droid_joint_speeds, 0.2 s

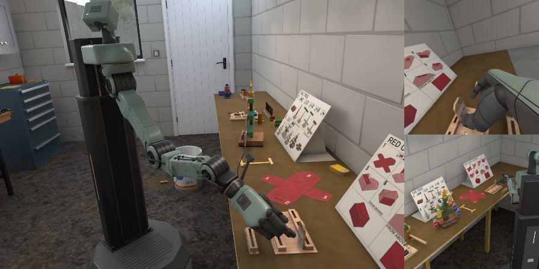R joints 6 47 58 11 -47 50, 954 -4 76, 50 57 -65, 75 -66 0, 28, tips 19 24 149, 20 88 150, 7 52 90, -13 48 80. Torso joints 476. Base. Camera 1334 -640 601, -71 63 -32, 68 73 -6

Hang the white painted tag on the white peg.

[-0.05, 0.10, -0.30, -0.02, 0.21, 0.01, 0.76, 0.000, 0.000, 0.000, 0.000, 0.000, 0.000, 0.000, 0.000, 0.000, 0.000, 0.000, 0.000, 0.000, 0.000, 0.000, 0.00]
